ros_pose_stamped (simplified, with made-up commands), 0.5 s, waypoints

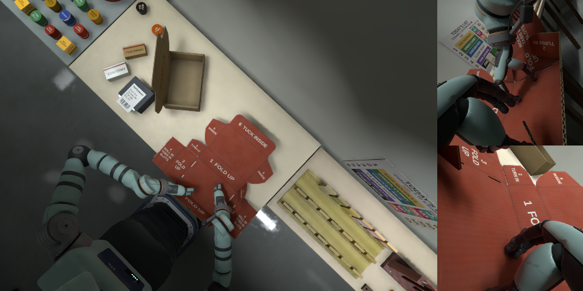R 492 -73 795, 1 0 -100, 66 75 1, 51, tips 12 7 104, 18 70 106, 4 71 105. L 411 48 859, 16 -20 -97, -61 75 -25, 51, tips 11 -7 104, 17 -70 106, 3 -70 105. Base. Camera 589 11 2084, 5 6 -100, 70 -71 0
right_pose: {position: {x: 0.4921, y: -0.0729, z: 0.7947}, orientation: {x: 0.355, y: 0.935, z: 0.003, w: 0.004}}
right_gripper: {position: 0.0506}
right_thumb: {thumb_x: 0.0123, thumb_y: 0.0072, thumb_z: 0.1043}
right_index: {index_x: 0.0178, index_y: 0.0702, index_z: 0.1055}
right_middle: {middle_x: 0.0037, middle_y: 0.0706, middle_z: 0.1052}
left_pose: {position: {x: 0.4110, y: 0.0479, z: 0.8592}, orientation: {x: -0.331, y: 0.935, z: -0.120, w: 0.042}}
left_gripper: {position: 0.0507}
left_thumb: {thumb_x: 0.0115, thumb_y: -0.0070, thumb_z: 0.1044}
left_index: {index_x: 0.0174, index_y: -0.0702, index_z: 0.1058}
left_middle: {middle_x: 0.0033, middle_y: -0.0704, middle_z: 0.1053}
base: {forward: 0.0000, left: 0.0000, turn_left: 0.000}

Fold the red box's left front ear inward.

right_pose: {position: {x: 0.4911, y: -0.0745, z: 0.7854}, orientation: {x: 0.357, y: 0.934, z: 0.004, w: 0.001}}
right_gripper: {position: 0.0487}
right_thumb: {thumb_x: 0.0154, thumb_y: 0.0103, thumb_z: 0.1053}
right_index: {index_x: 0.0168, index_y: 0.0720, index_z: 0.1055}
right_middle: {middle_x: 0.0035, middle_y: 0.0704, middle_z: 0.1053}
left_pose: {position: {x: 0.3963, y: 0.0324, z: 0.8487}, orientation: {x: -0.332, y: 0.935, z: -0.117, w: 0.042}}
left_gripper: {position: 0.0485}
left_thumb: {thumb_x: 0.0128, thumb_y: -0.0098, thumb_z: 0.1044}
left_index: {index_x: 0.0173, index_y: -0.0704, index_z: 0.1058}
left_middle: {middle_x: 0.0033, middle_y: -0.0707, middle_z: 0.1047}
base: {forward: -0.0001, left: 0.0005, turn_left: -0.001}
